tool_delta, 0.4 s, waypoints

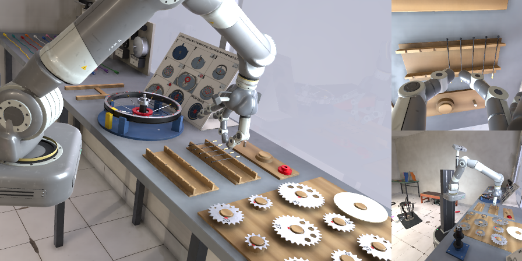R 171 468 1122, -8 99 11, -51 -13 85, 6, tips 0 -16 176, 30 125 157, 0 14 178, -30 122 159. Base. Camera 552, 6 38 92, 99 -15 0

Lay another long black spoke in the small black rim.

R496483546502500489500t500500500i500499500m500500500r500502498 B500500500
